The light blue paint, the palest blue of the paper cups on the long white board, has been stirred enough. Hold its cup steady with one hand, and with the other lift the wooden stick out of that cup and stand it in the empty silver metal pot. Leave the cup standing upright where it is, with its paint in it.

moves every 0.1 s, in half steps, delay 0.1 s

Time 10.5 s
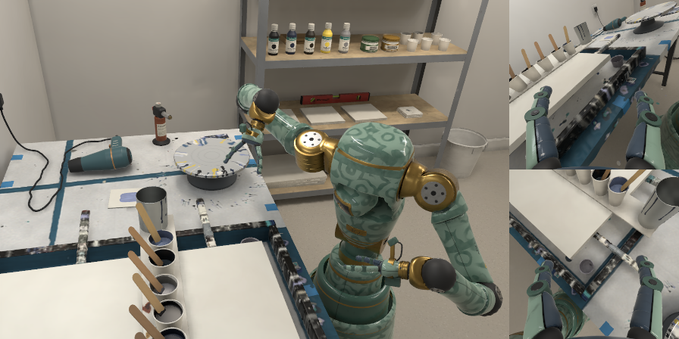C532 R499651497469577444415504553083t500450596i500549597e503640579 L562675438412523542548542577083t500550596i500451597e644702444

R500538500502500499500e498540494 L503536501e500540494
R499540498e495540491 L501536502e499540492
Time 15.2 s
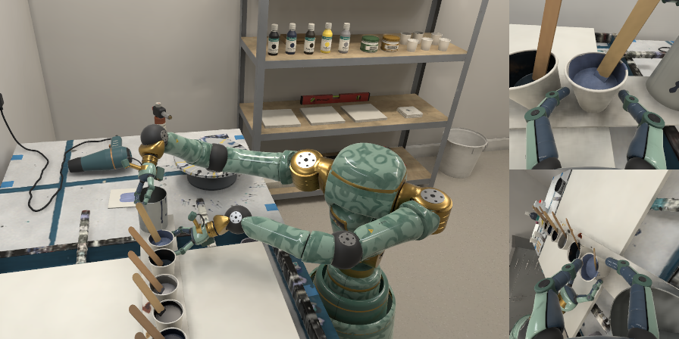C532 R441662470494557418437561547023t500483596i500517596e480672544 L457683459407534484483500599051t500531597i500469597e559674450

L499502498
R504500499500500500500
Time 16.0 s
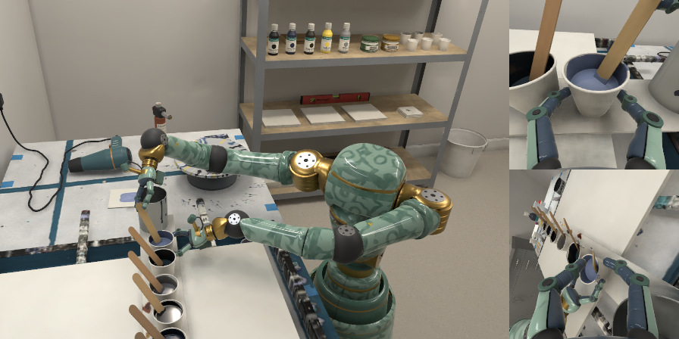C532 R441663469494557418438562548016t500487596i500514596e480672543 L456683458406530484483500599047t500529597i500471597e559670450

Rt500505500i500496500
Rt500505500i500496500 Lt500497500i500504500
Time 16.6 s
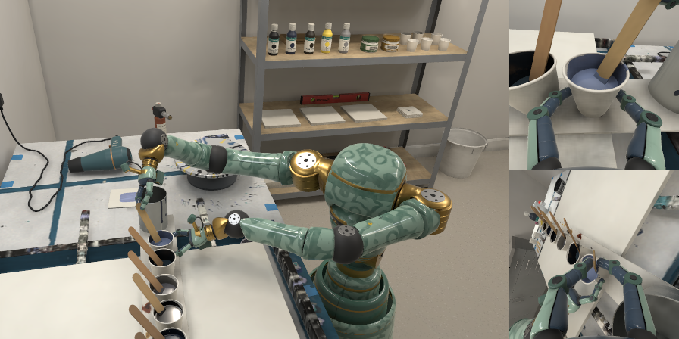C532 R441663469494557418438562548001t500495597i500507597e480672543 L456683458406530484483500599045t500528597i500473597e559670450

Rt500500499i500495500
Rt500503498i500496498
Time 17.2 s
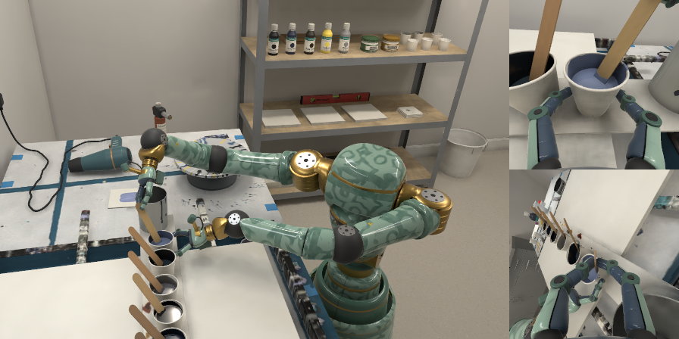C532 R441663469494557418438562548000t500497596i500506597e480672543 L456683458406530484483500599044t500528597i500473597e559670450

R503482501t500509496i500487494
R503464501t500511494i500483491
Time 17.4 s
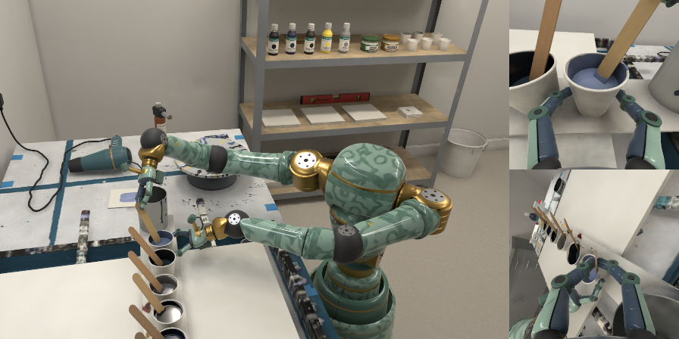C532 R441663469494557418438562548000t500497596i500506597e480672543 L456684458406530484483500599044t500528597i500473597e559670450

R506442506503504501500
R509424514503510503500
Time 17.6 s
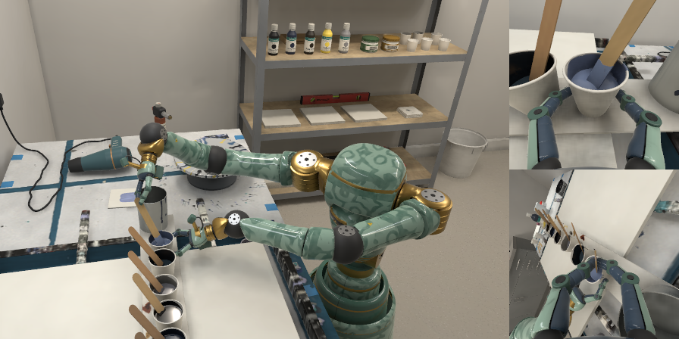C532 R441658469494557418438562548000t500498596i500506597e479672541 L456684458406530484483500599044t500528597i500473597e559670450

R507414525504518505500
R505414539506522504500
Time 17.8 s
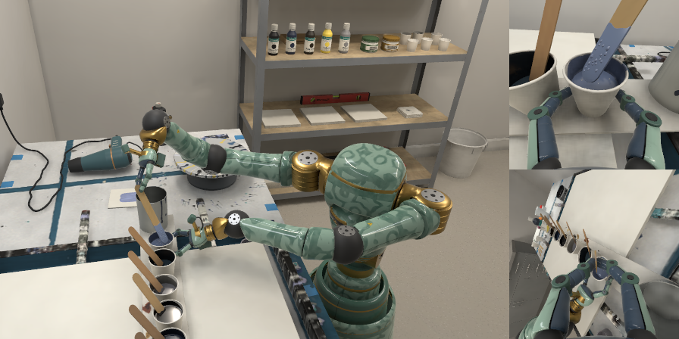C532 R441649471489558420439560552000t500498596i500506597e479669538 L456683458406530484483500599044t500528597i500473597e559670450

R502428554508524506500
R494444570506524506500
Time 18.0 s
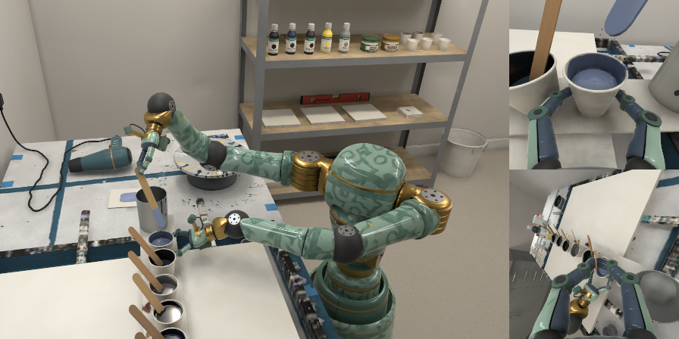C532 R441640476481560422443558559000t500498596i500506597e478665536 L456683458406530484483500599044t500527597i500473597e559670450

R489464580506524506500
R488478582506524506500 Lt500497499i500505499
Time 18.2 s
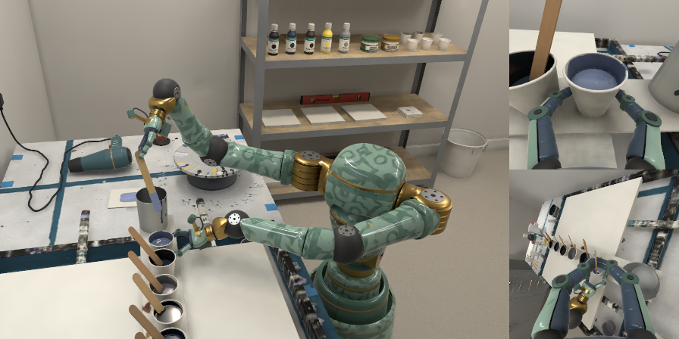C532 R440635484473561426448555565000t500498596i500506597e479661537 L456683458406530484483500599044t500527597i500473597e559670450

R489490578506524506500
R489498573506522504500
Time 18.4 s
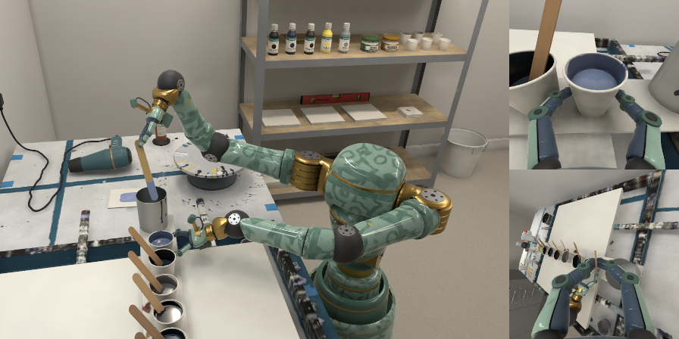C532 R438633493465562430453552571000t500498596i500506597e480660540 L456683458406530484483500599043t500527596i500473597e559670450

R493500560506518504500
R496500544505514502500
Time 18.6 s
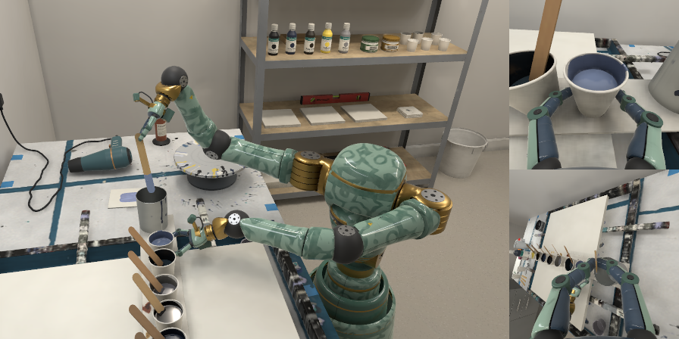C532 R436634501458563435458550576000t500498596i500506597e481661545 L456684458406530484483500599043t500527596i500473597e559670450

R500500523
R501498508501502502500
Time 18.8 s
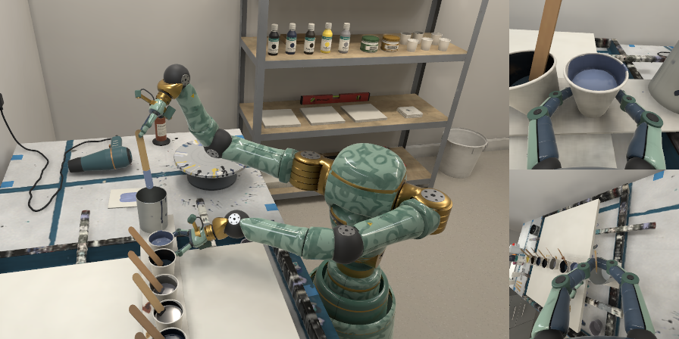C532 R436634505455564438461548578000t500498596i500506597e481661547 L456683458406530484483500599043t500527596i500473597e559670450

R503498501
hold
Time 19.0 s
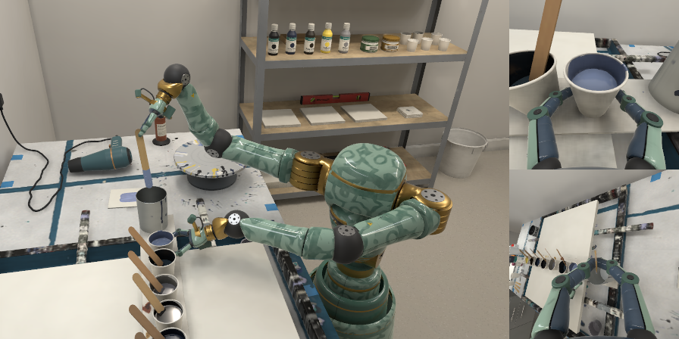C532 R435634505454564438461548579000t500498596i500506597e481661548 L456684458406530484483500599043t500527596i500474596e559670450

hold
R505508496
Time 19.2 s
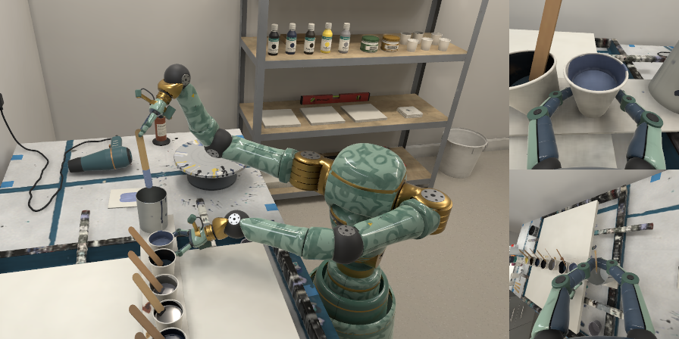C532 R435634505454564438461548579000t500498596i500506597e481661548 L456684458406530484483500599043t500527596i500474596e559670450

R506526494
R509544489
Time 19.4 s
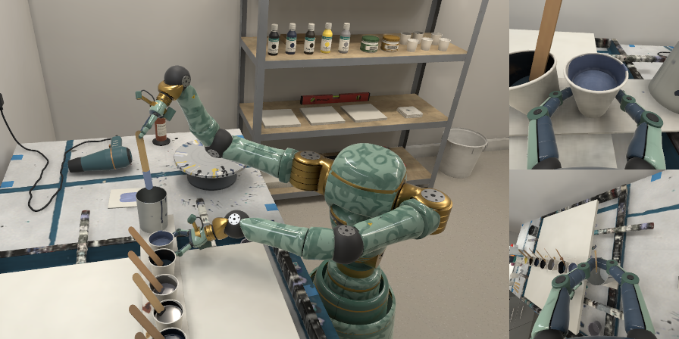C532 R436636504454564438461548579000t500498596i500506597e482662549 L456684458406530484483500599043t500527596i500474596e559670450

R512556485499498498500
R511562483i500483490
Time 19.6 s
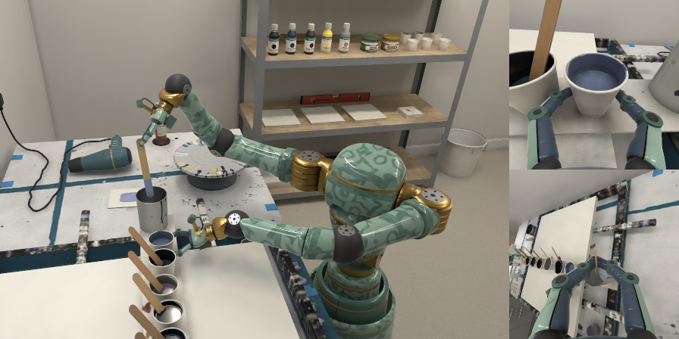C532 R436641503455564438461548578000t500498596i500506597e483664554 L456684458406530484483500599043t500527596i500474596e559670450

R511564483
R512558485
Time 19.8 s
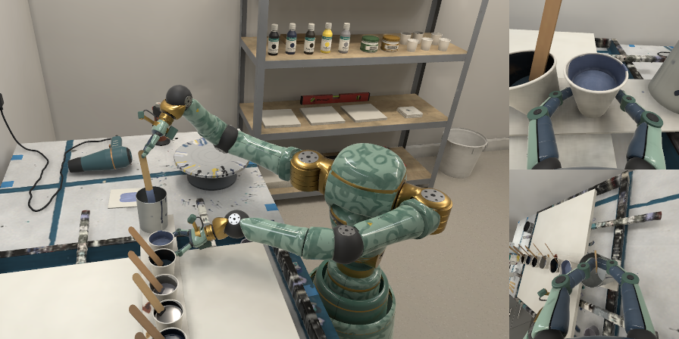C532 R437649501455564438461548578000t500498596i500506596e487664561 L456683458406530484483500599043t500527596i500474596e559670450

R511548488499498498500
R507538491
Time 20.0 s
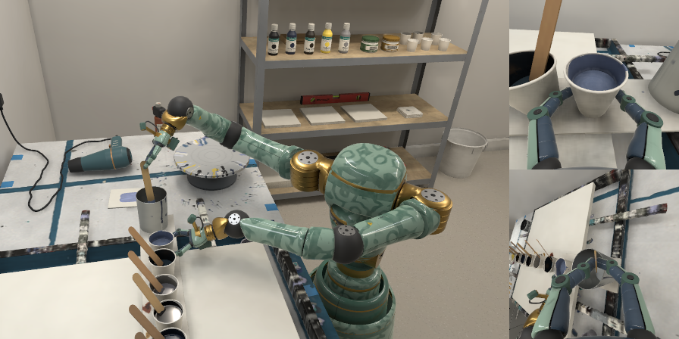C532 R438655499456564438461549578000t500498596i500506596e490663566 L456683458406530484483500599043t500527596i500474596e559670450

R506526494
R507514496
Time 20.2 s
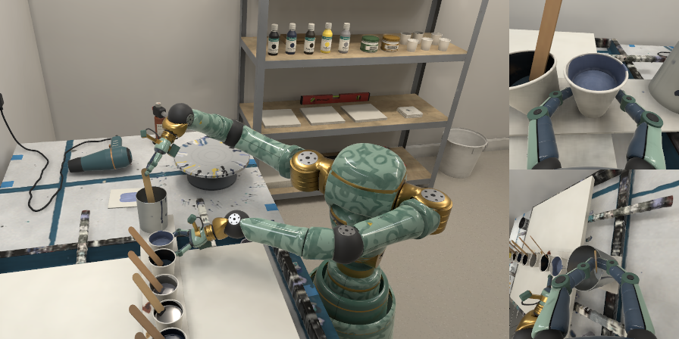C532 R439659498456565437461549578000t500498596i500506596e492663568 L456684458406530484483500599043t500527596i500474596e559670450

hold
R503500501
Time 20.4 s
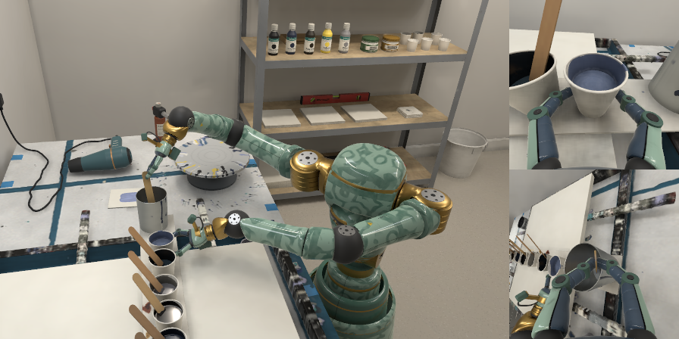C532 R439660498456565437461549578000t500498596i500506596e492663569 L456684458406530484483500599043t500527596i500474596e559670450

hold
hold
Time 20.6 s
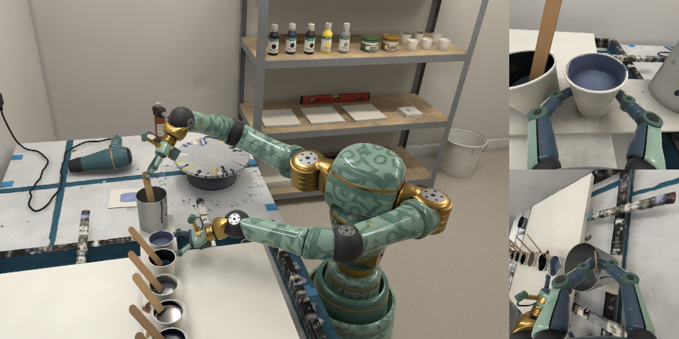C532 R439661498456565437461549578000t500498596i500506596e492663569 L456684458406530484483500599043t500527596i500474596e559670450

Rt500505498i500491496 Lt500498500i500502500
Rt500501500i500499500 Lt500501500i500501500
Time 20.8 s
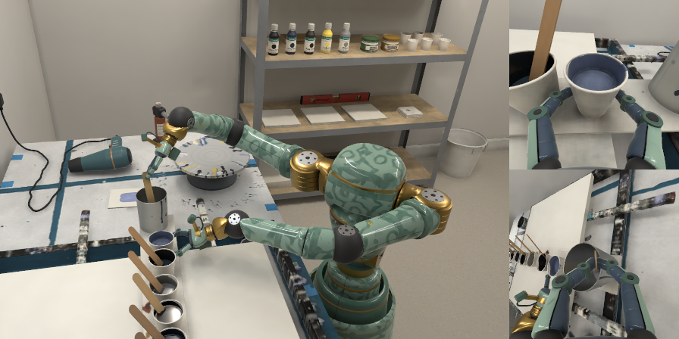C532 R439661498456565437461549578000t500498596i500506596e492663569 L456684458406530484483500599043t500527596i500474596e559670450

Rt500498500i500502500 Lt500502500i500498500
Rt500496500i500504500 Lt500504500i500496500
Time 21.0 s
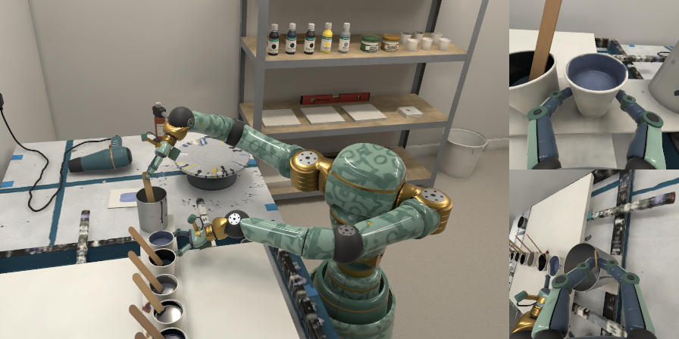C532 R439661498456565437461549578000t500497597i500507597e492663569 L456683458406530484483500599044t500528596i500473597e559670450

Rt500487499i500510499
Rt500487500i500511500 Li500497500
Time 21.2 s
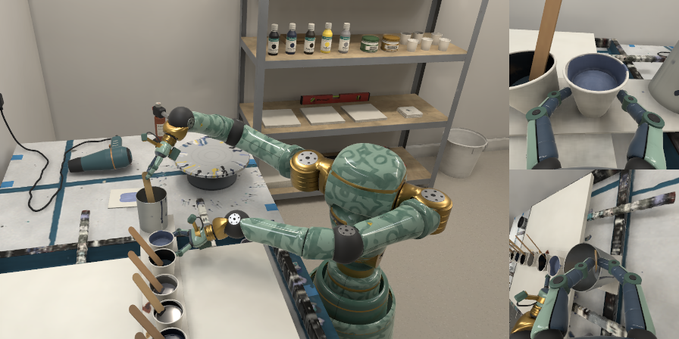C532 R439661498457565437461549578003t500495597i500509597e492663569 L456684458406530484483500599048t500530596i500471597e559670450

Rt500491500i500506500
hold
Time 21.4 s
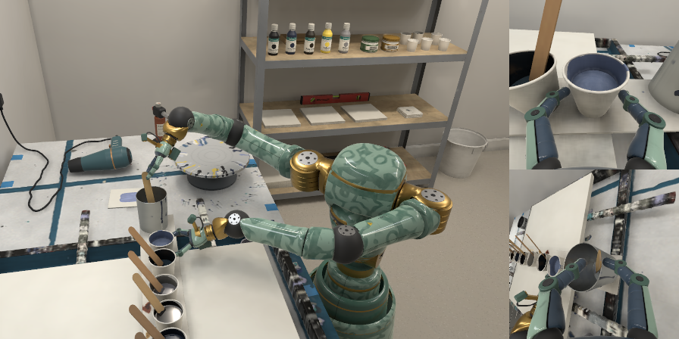C532 R439661498457565437461549578020t500485596i500516597e492663569 L456683458406530484483500599051t500531596i500470597e559670450

hold
hold
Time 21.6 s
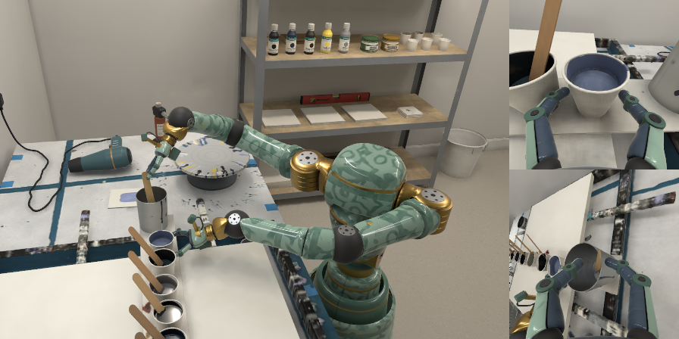C532 R439661498457565437461549578022t500483597i500516597e492663569 L456683458406530484483500599051t500531596i500469597e559670450

R505494502 L507496502
R509490507 L516490503501500496500
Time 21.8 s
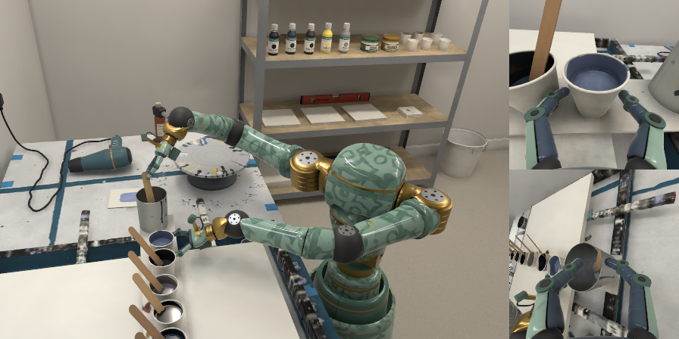C532 R439661498457565437461549578022t500483597i500516597e492663569 L456683458406530484483500599051t500531596i500469597e559670450

R513482514 L528484503502500489500
R518476521 L538478506503500484500
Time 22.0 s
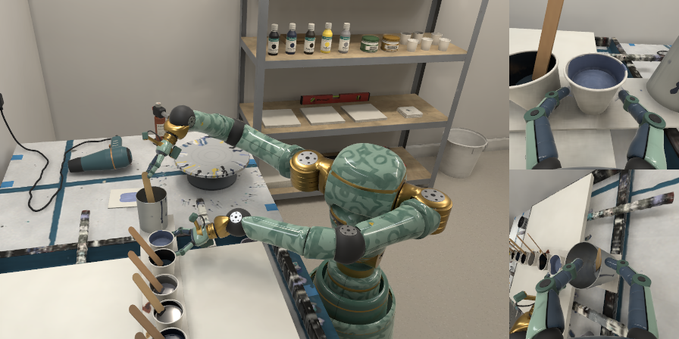C532 R440659499456565437461549578022t500483597i500516597e493663569 L458682458407532484483500599051t500531596i500469597e559669449

R520472527 L546474510504500480500
R523468530 L552470510503500478500
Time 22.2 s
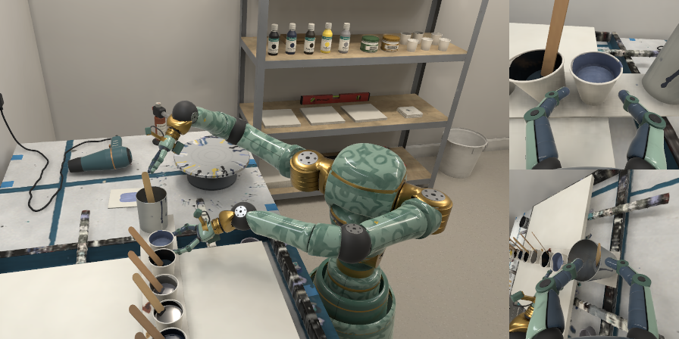C532 R442657502456565437461549578022t500483597i500516597e494662571 L462680459409539485483500599051t500531596i500469597e561666446

R525466529 L554468509503500478500
R523466530 L556468510505500477500
